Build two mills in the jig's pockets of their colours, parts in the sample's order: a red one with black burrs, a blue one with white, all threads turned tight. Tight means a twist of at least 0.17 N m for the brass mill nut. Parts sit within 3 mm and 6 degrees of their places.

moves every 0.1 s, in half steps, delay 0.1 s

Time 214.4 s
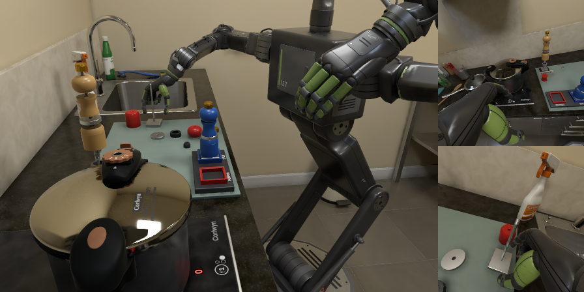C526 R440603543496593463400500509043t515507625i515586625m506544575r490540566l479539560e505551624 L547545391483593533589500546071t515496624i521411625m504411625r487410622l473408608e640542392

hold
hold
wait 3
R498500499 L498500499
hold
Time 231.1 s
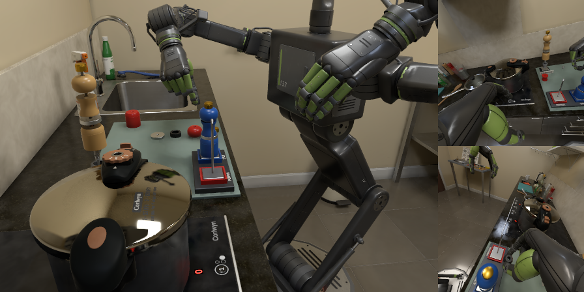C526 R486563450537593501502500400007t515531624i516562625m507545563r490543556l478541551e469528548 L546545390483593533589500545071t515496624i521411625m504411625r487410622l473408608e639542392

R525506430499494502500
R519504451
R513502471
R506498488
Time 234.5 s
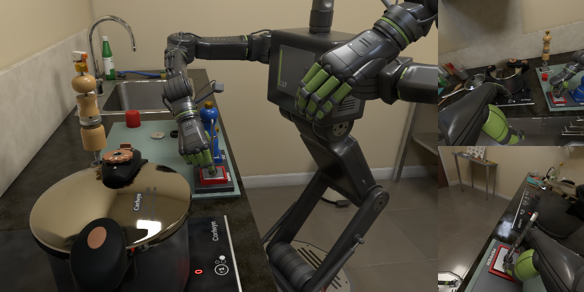C526 R495604437537593501504500400006t515532624i516562625m507545563r490543556l478541551e469547534 L546545390483593533589500545071t515496624i521411625m504411625r487410622l473408608e639543392

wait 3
Rt501509497i501491497
Rt501500500i500499500
Rt500498500i500502500
R501498503t500496500i500504500
Rt500490500i500510500m500500502r500499502l500499501
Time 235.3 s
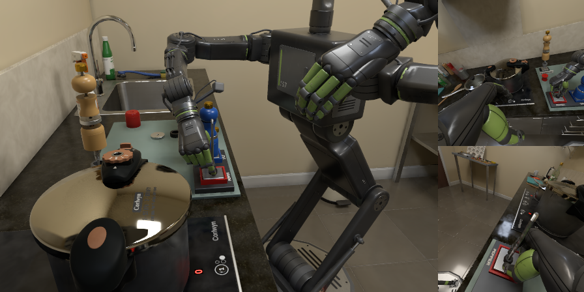C526 R495604437537593501504500400010t515530624i515564625m507545563r490543556l478541551e469547534 L546545390483593533589500545071t515496624i521411625m504411625r487410622l473408608e639543392

Rt500485500i500515500m500500504r501497503l501497503
Rt500488500i500511500m500500506r500498506l501498505
Rt500494500m499500506r500499504
Rm499500505l500500502
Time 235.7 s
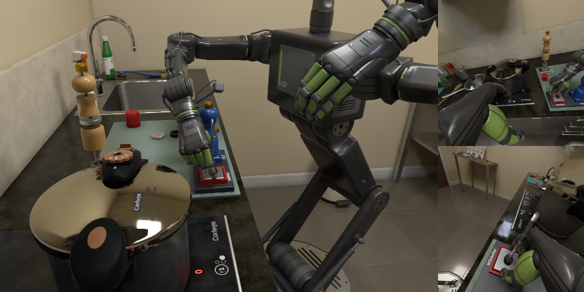C526 R495604437537593501504500400029t515517624i515578626m507545567r490540560l479539554e469547534 L546545390483593533589500545071t515496624i521411625m504411625r487410622l473408608e639543392

Rm500499505r500500502l500500502
R501496503r500500502
Rr500500502
R496484503r500500502l501500502
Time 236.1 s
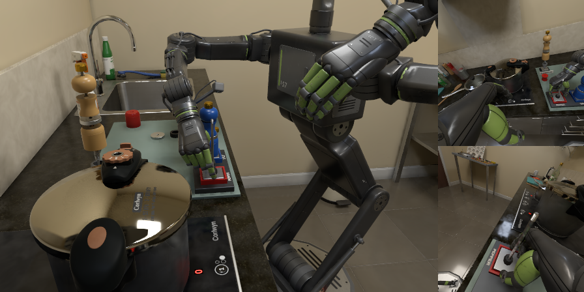C526 R495604437537593501504500400031t515515624i515579625m506544574r490540563l478539557e469547534 L546545390483593533589500545071t515496624i521411625m504411625r487410622l473408608e639543392

R487468502r500500502
R472456501r500500502
R451454499501502498500l500500501
R436460502501506498500
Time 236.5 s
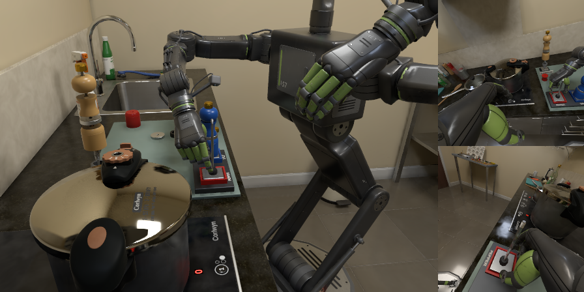C526 R490597437537593501504499400031t515515624i515579625m507544574r490540566l479539559e468545535 L546545390483593533589500545071t515496624i521411625m504411625r487410622l473408608e639543392

R434478510500510500500e498494512
R439492531500514500500e493490530
R446500560500518500500
R456506585500522500500
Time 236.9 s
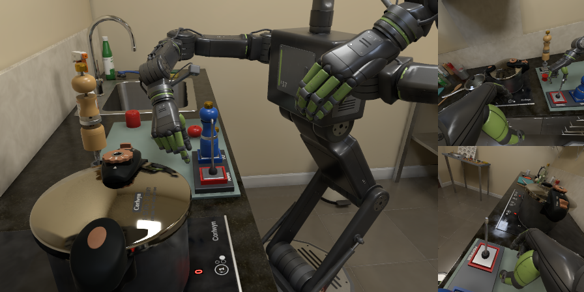C526 R476593441537593498495500400031t515515624i515579625m507544574r490540566l479539560e467544543 L546545390483593533589500545071t515496624i521411625m504411625r487410622l473408608e640542392

R466510600500524500500
R476512602498524499500e501490606
R480514603500522500500e509488604
R480512603500522500500e517494606
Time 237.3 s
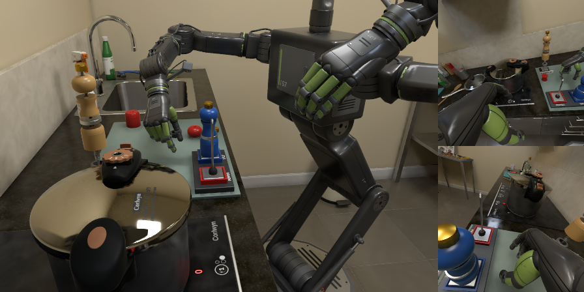C526 R469595460537593492479499402031t515515624i515579625m507544574r490540566l479539560e466542561 L546545391483593533589500545071t515496624i521411625m504411625r487410622l473408608e640542393

R480512603500524500500e523500598
R480514603500524500500e531502600
R482514603501522498500e538506596
R481512605501522498500
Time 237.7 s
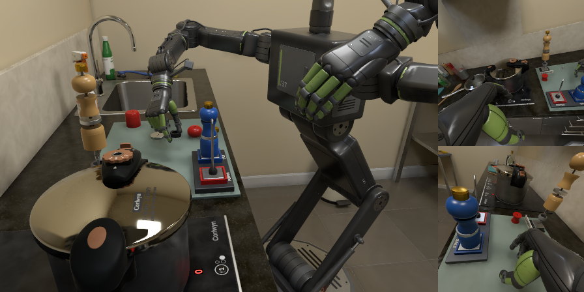C526 R464599482534593485462499408031t515515624i515579625m507544574r490540566l479539560e472542584 L546545390483593533589500545071t515496624i521411625m504411625r487410622l473408608e639542392

R480514603500520500500
R483512593500516500500
R487510581
R490508562503504499500
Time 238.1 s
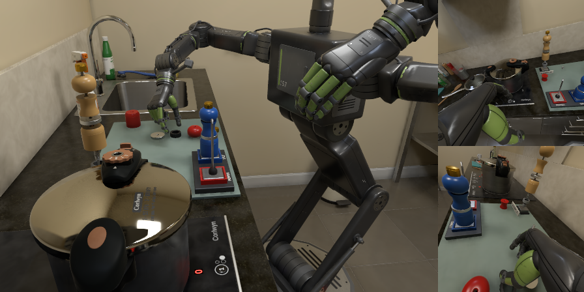C526 R460602504532593480448499415031t515515624i515579625m507544574r490540566l479539560e483545604 L546545391483593533589500545071t515496624i521411625m504411625r487410622l473408608e639542392

R490506540
R494502524500500500500
hold
hold
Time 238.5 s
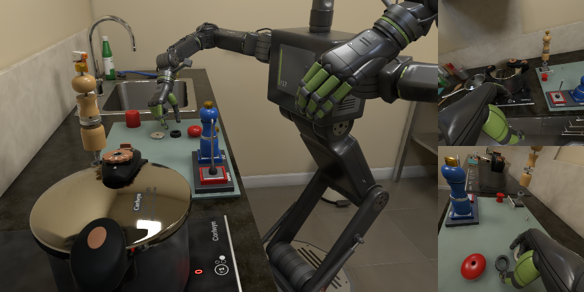C526 R458603514531593479446499416031t515515624i515579625m507544574r490540566l479539560e489548611 L546545391483593533589500545071t515496624i521411625m504411625r487410622l473408608e639542392

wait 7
R500500500
hold
hold
hold
R505510498
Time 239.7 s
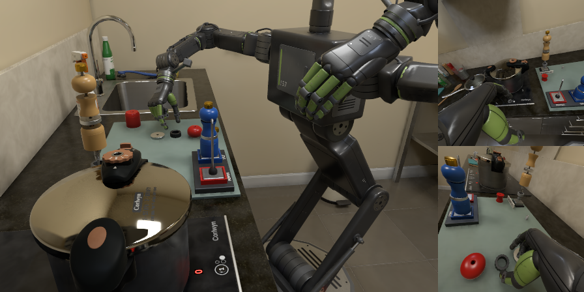C526 R458604514532593480446500416031t515515624i515579625m507544574r490540566l479539560e488548611 L546545391483593533589500545071t515496624i521411625m504411625r487410622l473408608e639542392

R508524497
R511530497
R511528497
R508524497e497498494
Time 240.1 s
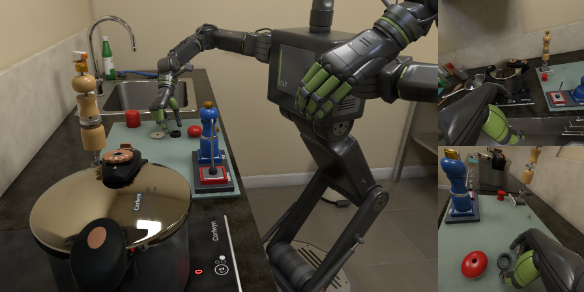C526 R460609513532593480446500416031t515515624i515579625m507544574r490540566l479539560e488549610 L546545391483593533589500545071t515496624i521411625m504411625r487410622l473408608e639542392

R505516498
hold
hold
hold
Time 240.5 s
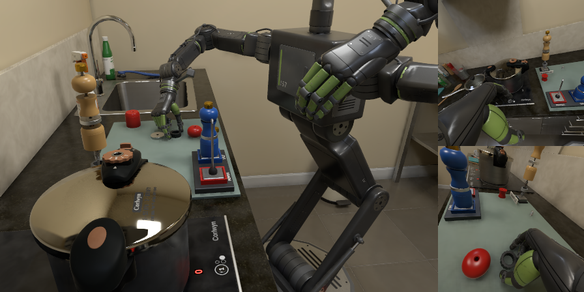C526 R460612513531593480446500416031t515515624i515579625m507544574r490540566l479539560e487549610 L546545391483593533589500545071t515496624i521411625m504411625r487410622l473408608e639542392

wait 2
Rt500505500i500495500
hold
Ri500495500
Rt500504500i500495500
Ri500495500
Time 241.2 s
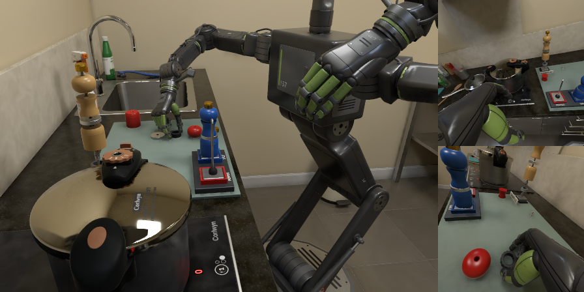C526 R460612513531593479446499416025t515520624i515576626m507544574r490540566l479539560e487549610 L546545390483593533589500545071t515496624i521411625m504411625r487410622l473408608e639542392

Rt500504500i500494500
Rt500504500i500494500
Rt500504500i500493499
R501502503
Rt501511497i502486496m500500498r500500498l500501498
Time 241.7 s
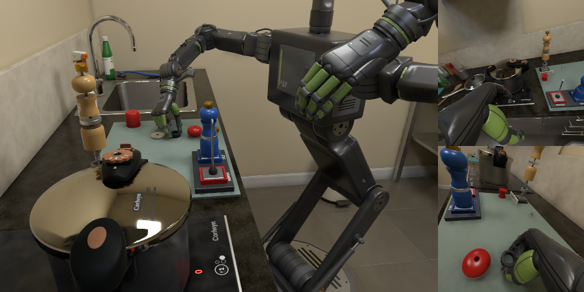C526 R460612513531593479446499416020t515523625i515573626m507544574r490540566l479539560e487549610 L546545390483593533589500545071t515496624i521411625m504411625r487410622l473408608e639542392

Rt502520494i503478494m500500497r500500497l501500497
Rt502522493i503477493m500500497r500500497l501501497
R502488501m500500497r500500497l501501497
R501468503i503477493m500500497r500500497
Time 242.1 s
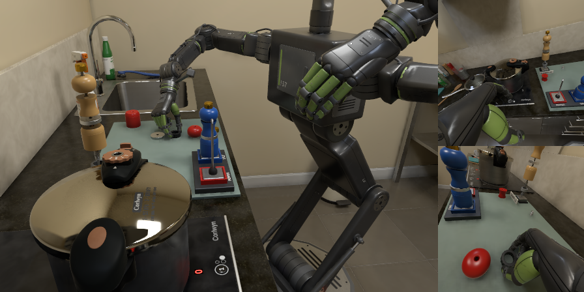C526 R461612513531593480446500416018t515525624i515571625m507544571r490540563l479540557e487549610 L546545390483593533589500545071t515496624i521411625m504411625r487410622l473408608e639542392

R500438500500498500500t501518495i502480495m500500497r500500497l500500498
R500412496500494500500t500511498i501487498m500500497r500500497l500500498
R504402484500490500500t501509498i501490498m500500497l500500498
R511404465500486500500i502489498m500500497r500501497l500501498
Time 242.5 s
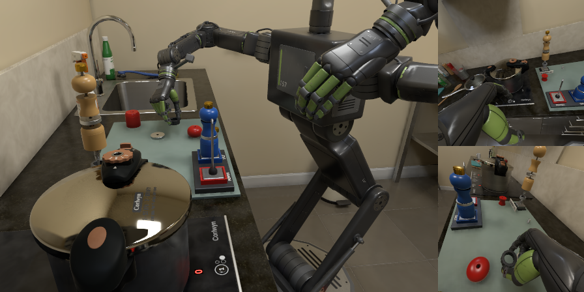C526 R461594511532593481450500413019t515524624i515571626m507544566r490540559l479540553e488545610 L546545391483593533589500545071t515496624i521411625m504411625r487410622l473408608e639542392

R520412445502482501500m500500497l500501498e467458456
R525424430502480501500m500501498
R529438418500480500500m500501498r500501499l500501499
R533448411500480500500
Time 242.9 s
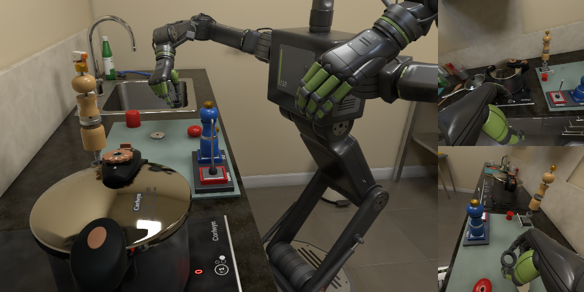C526 R466579499534593486462500408019t515523624i515571626m507544564r490541557l478541552e482538602 L546545391483593533589500545071t515496624i521411625m504411625r487410622l473408608e639542392

R534454409500480500500
R535456408500480500500r499501499e469462409
R537456409497480501500
R536456410497480501500
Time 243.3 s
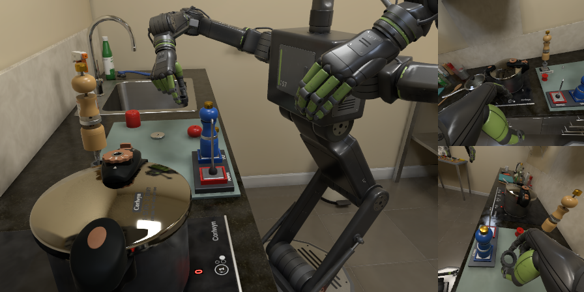C526 R474567476536593492479500402019t515524624i515571626m507545563r490542556l478542551e472529577 L546545390483593533589500545071t515496624i521411625m504411625r487410622l473408608e639542392

R536458410500482500500
R536456410500482500500e495474398
R536456410499480502500e503476395
R536460410499480502500e510484395
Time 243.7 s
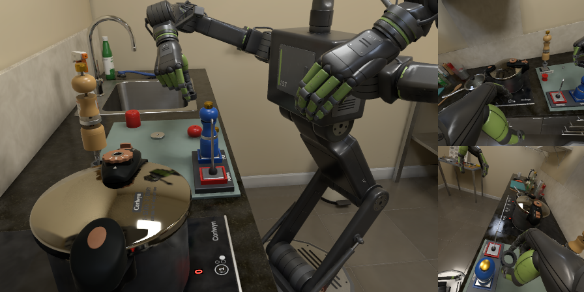C526 R482558455536593498494500400019t515524624i515571626m507545563r490542556l478542551e470524554 L546545390483593533589500545071t515496624i521411625m504411625r487410622l473408608e639542392

R535474417499484502500e513492401
R530492430497488501500e513500419
R521512452498492499500r500501500e509508444
R510536476
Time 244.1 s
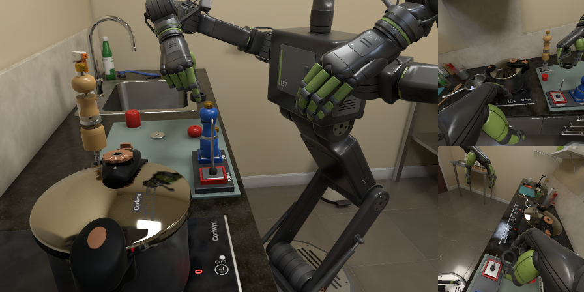C526 R488556439536593502504500400019t515524624i515571626m507545563r490543556l478542551e473524536 L547545390483593533589500545071t515496624i521411625m504411625r487410622l473408608e639542392

R504544493
R502536501497498501500
R501522503
R503508504
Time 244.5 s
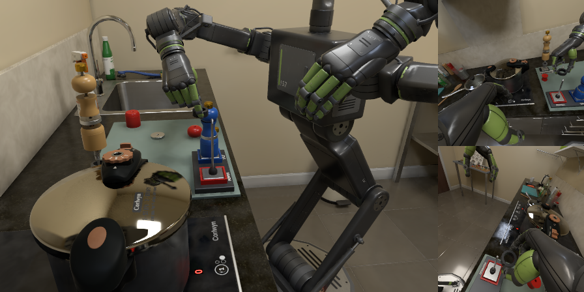C526 R488564437536593501505499400019t515524624i515571626m507545563r490543556l478542551e472527535 L546545390483593533589500545071t515496624i521411625m504411625r487410622l473408608e639542392

hold
hold
hold
hold
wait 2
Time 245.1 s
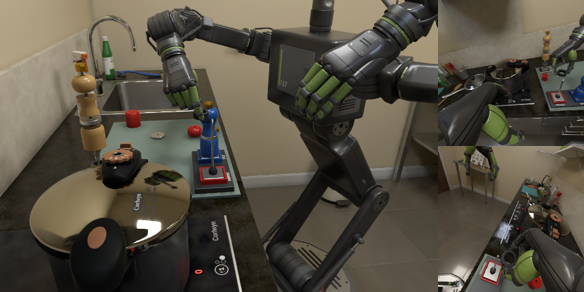C526 R488565437536593501505499400019t515524624i515571626m507545563r490543556l478542551e471528535 L546545390483593533589500545071t515496624i521411625m504411625r487410622l473408608e640542392

R501498503
hold
R500498504
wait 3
R513498505
R525498504
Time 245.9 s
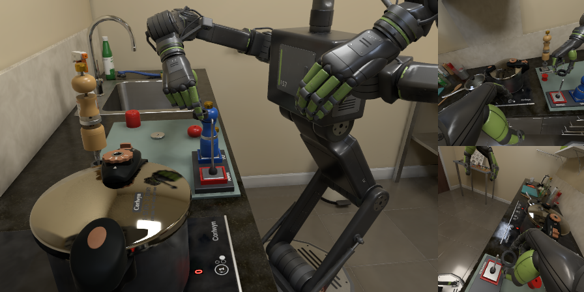C526 R488565437536593501505499400019t515524624i515571626m507545563r490543556l478542551e471528535 L546545390483593533589500545071t515496624i521411625m504411625r487410622l473408608e640542392

R527498505
R522498505
R518498505
R512498502
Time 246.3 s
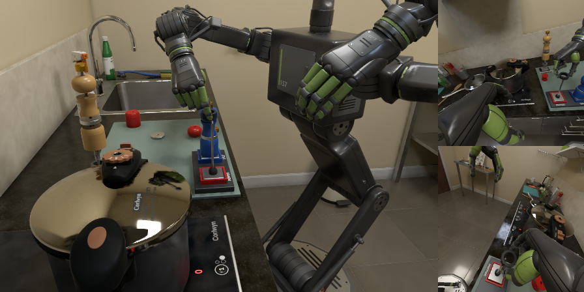C526 R494565438536593501505499400019t515524624i515571626m507545563r490543556l478542551e471527536 L547545390483593533589500545071t515496624i521411625m504411625r487410622l473408608e640542392

R507500504
R503504504
R501520503t502510499e500502500
R501540503
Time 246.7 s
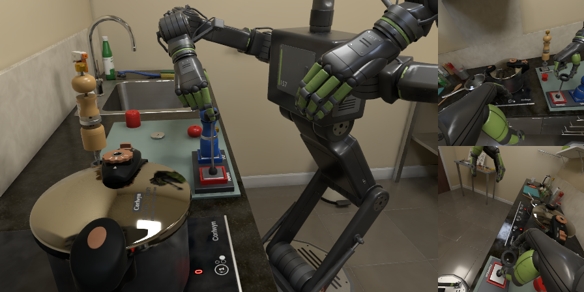C526 R495568438536593501505499400019t515523624i515571626m507545563r490543556l478542551e471527536 L546545390483593533589500545071t515496624i521411625m504411625r487410622l473408608e639542392

R501558503
R502576505
R503580504e493536496
R501580503e495536493
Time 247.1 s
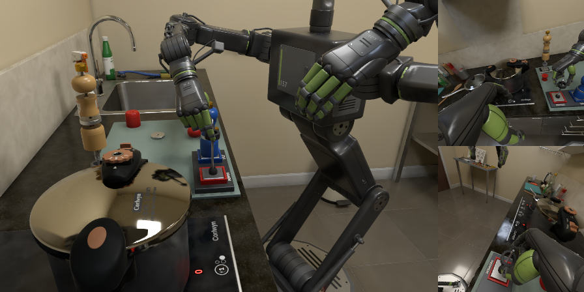C526 R495581438536593501505500400019t516523625i515571626m507545563r490543556l478542551e470533536 L546545390483593533589500545071t515496624i521411625m504411625r487410622l473408608e639542392

R501576503e496538491
R503568504e497534494
R503554504
R501538503
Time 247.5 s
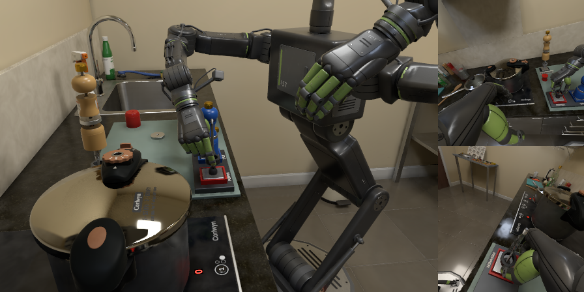C526 R495599437536593501505500400019t516523625i515571626m507545563r490543556l478542551e469542535 L546545390483593533589500545071t515496624i521411625m504411625r487410622l473408608e639542392

R499528502
R501520503
R501510503
hold
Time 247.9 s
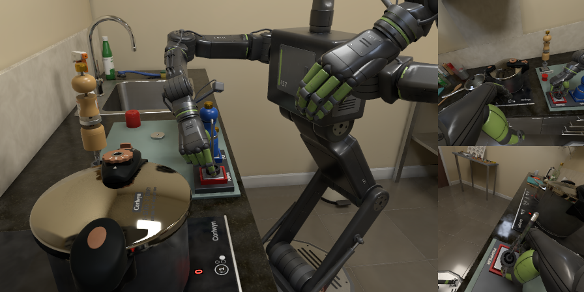C526 R495604437536593501505500400019t516523625i515571626m507545563r490543556l478542551e469545534 L546545390483593533589500545071t515496624i521411625m504411625r487410622l473408608e640542392

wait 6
R500498500
hold
hold
hold
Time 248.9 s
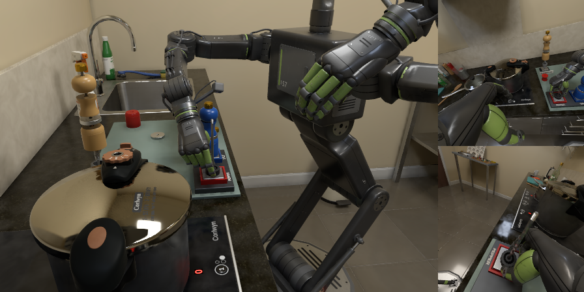C526 R494604437536593501505500400019t516523625i515571626m507545563r490543556l478542551e469545534 L546545390483593533589500545071t515496624i521411625m504411625r487410622l473408608e639542392

Rt500505499i500495499
Rt500501500i500499500
Rt500498500i500502500
Rt500496500i500504500
Rt500492500i500508500m500499503r500499502l500499501
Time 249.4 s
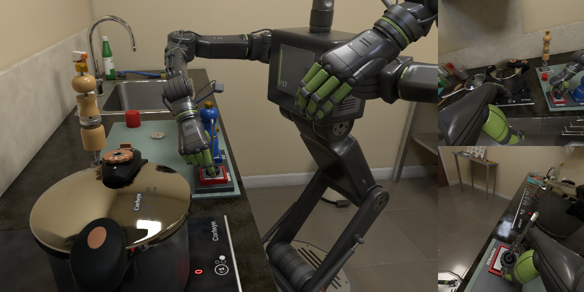C526 R495604437536593501505500400022t516521625i515572626m507545563r490543556l478542551e469545534 L546545390483593533589500545071t515496624i521411625m504411625r487410622l473408608e639542392

Ri500509500m500499507r500500504l501498505
Rt499496500i500504500m500498507r500499504l500499503
Rm500500506l501498503
R501496503i500498500m500500505r500497504l501498503
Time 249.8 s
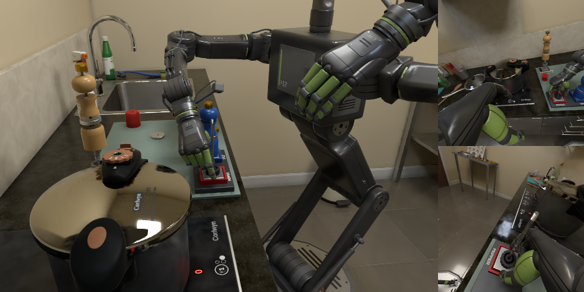C526 R495604437536593501505500400032t515514625i515580626m507543570r490542560l478540555e469545534 L546545390483593533589500545071t515496624i521411625m504411625r487410622l473408608e639542392

Rr500498504
R496486503
R489468503r500500502l500500502
R473460508r500500502
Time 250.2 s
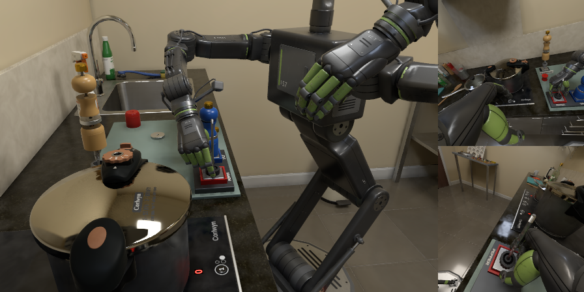C526 R493601437536593501505500400032t515514625i515579626m507543574r490540564l479538558e469544534 L546545390483593533589500545071t515496624i521411625m504411625r487410622l473408608e639542392

R452466518500504500500
R430478531500512500500l500501501e492496532
R413490540501522498500e491494543
R404498545499530497500e492494550
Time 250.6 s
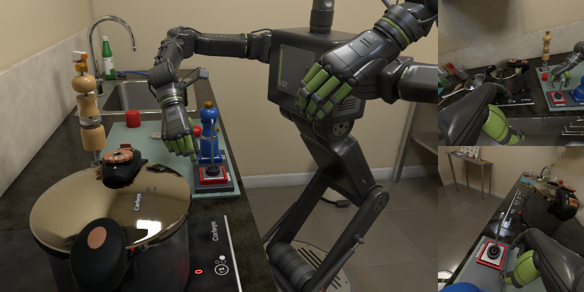C526 R481596442536593499498500400032t515514625i515579626m507543574r490540566l478539559e468543539 L546545390483593533589500545071t515496624i521411625m504411625r487410622l473408608e639542392

R403502548498532499500
R405506547500534500500
R405508547500534500500
R404508549500534500500
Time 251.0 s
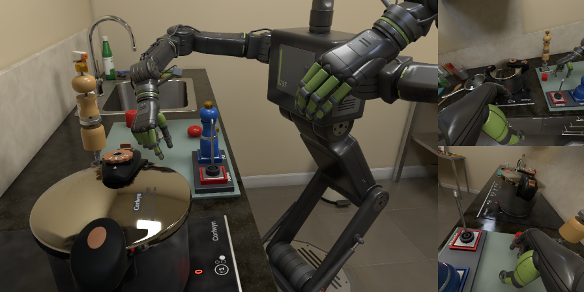C526 R457598453536593488470500405032t515514625i515579626m507543574r490540566l478539560e466543554 L546545390483593533589500545071t515496624i521411625m504411625r487410622l473408608e640542392

R405508547500534500500e501494532
R405508547499534502500e500494522
R403506547501534503500
R412508544500528500500
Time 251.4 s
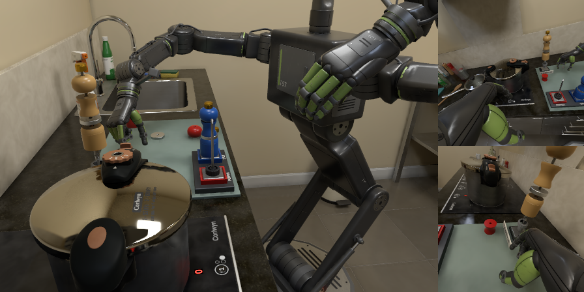C526 R438599462532593480449499414032t515514625i515579626m507543574r490540566l478539560e466543559 L546545390483593533589500545071t515496624i521411625m504411625r487410622l473408608e640542392

R423506539500516500500
R440504529500508500500
R461500518
R478500511
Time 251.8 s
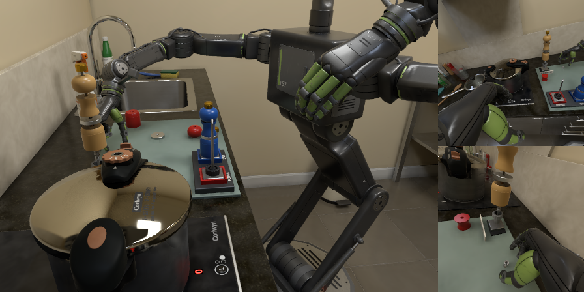C526 R422601469530592477439500420032t515514625i515579626m507543574r490540566l478539560e466547560 L546545390483593533589500545071t515496624i521411625m504411625r487410622l473408608e640542393

hold
hold
hold
hold
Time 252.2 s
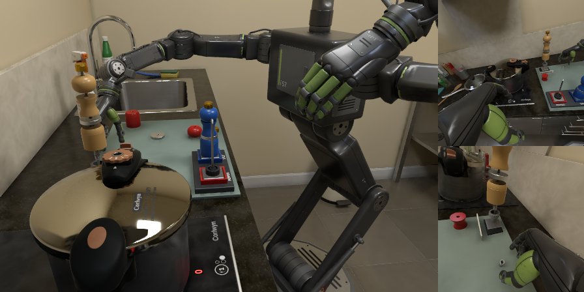C526 R420601470530593477440500420032t515514625i515579626m507543574r490540566l478539560e466548559 L546545390483593533589500545071t515496624i521411625m504411625r487410622l473408608e640542393

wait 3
R504510502t500512500i500488500
R509524500
R510530498t500503499i500497499
R509530500t501510498i501490498m500500499r500500499l501500499
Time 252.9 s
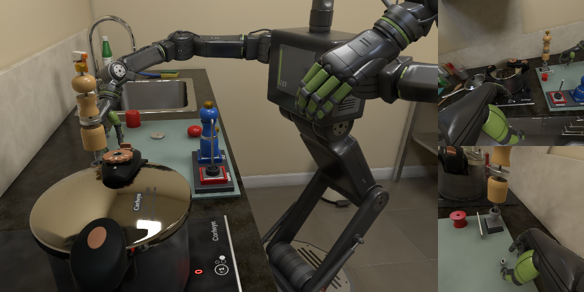C526 R421604470530593477440500420019t515523625i515570626m507543574r490540566l478539560e466549559 L546545390483593533589500545071t515496624i521411625m504411625r487410622l473408608e640542393

R507524499t500504499i500495499m499500500r500501500l501500500
R506516501t501511498i501488498m500500498r500501498l500500498
R504508502t501515495i502485495m500500497r500500497l500500497
Rt499497501i499505501m500500501r500500501l500500501
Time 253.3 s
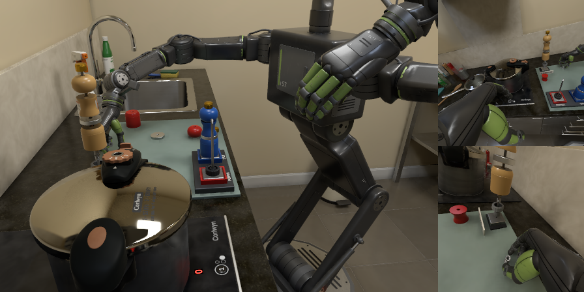C526 R422610469530593477440500420004t516532623i516559624m506543572r490541564l479539558e466552559 L546545390483593533589500545071t515496624i521411625m504411625r487410622l473408608e640542393

Rt499492502i498510502l500500502
Rt499491503i498511503r500500502
Rt500497501i500504501r500500501
Ri501500500
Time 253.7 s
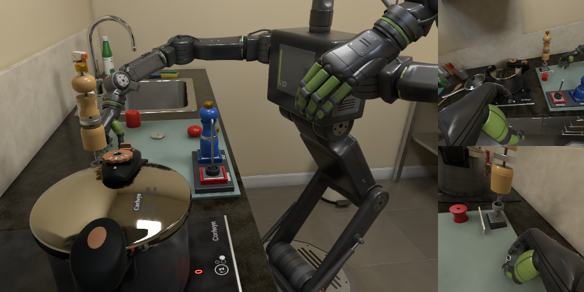C526 R422610469530593477439500420013t515527624i515567625m506543574r490540566l478539560e466552559 L546545390483593533589500545071t515496624i521411625m504411625r487410622l473408608e640542393

Ri500499500
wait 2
Rt500506500i500493500
hold
Rt500506500i501492500
Rt500505500i501493500
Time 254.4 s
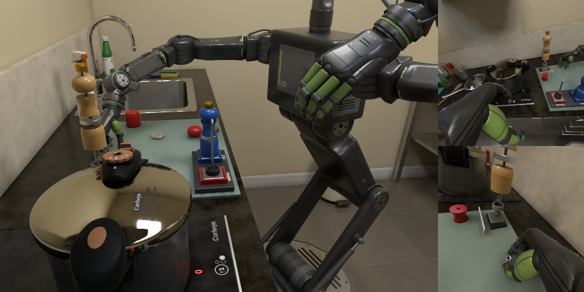C526 R422610469530593477439500420006t515531625i515561626m506543574r490540566l478539560e466552559 L546545390483593533589500545071t515496624i521411625m504411625r487410622l473408608e640542393

Rt500505500i501493500
Rt500502499i500496499
Rt500505498i501493497r500500499l501500499
Rt501510497i502490496m500500497r500500497l501500497
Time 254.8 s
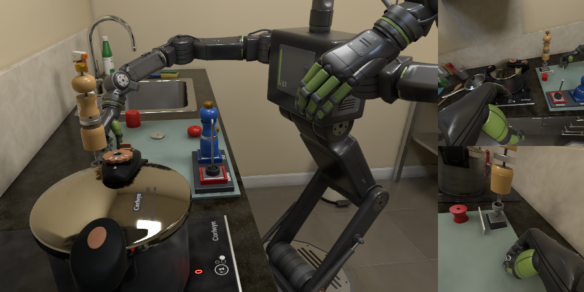C526 R422610469530593477439500420002t515533625i516557626m506543574r490540566l478539560e466552559 L546545390483593533589500545071t515496624i521411625m504411625r487410622l473408608e640542393

R503488504e498488499
R504470502t501511497m500500497r500500497l501500497e500476500
R513454498t501509497m500500497r500500497
R532448490500496500500m500500497r500500497l501500498
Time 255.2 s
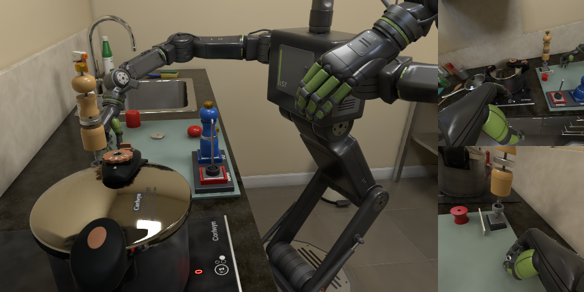C526 R423606469530593477439500420001t515534625i516556626m506543570r490540562l479539556e466548560 L546545390483593533589500545071t515496624i521411625m504411625r487410622l473408608e640542393

R553446480500490500500t501509497m500500497r500500497l500500498
R568444473500482500500
R578446468500476500500m500500497r500501497l500500498
R581450466500476500500e503470486
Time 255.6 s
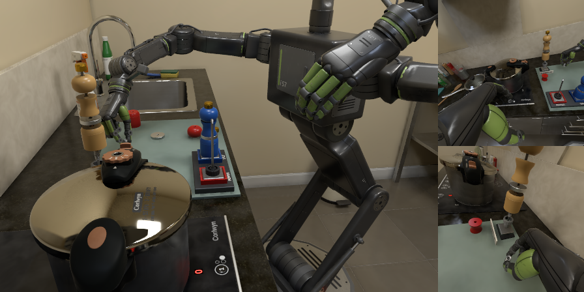C526 R433596464532593479446500416001t515534624i516556626m506543567r490540560l479539554e466543560 L546545390483593533589500545071t515496624i521411625m504411625r487410622l473408608e640542393

R581452466500476500500m500500497l500501498e504466479
R581452466500474500500e504472475
R583452467500474500500m500501498r499501499l500501499e503480472
R583452467500476500500
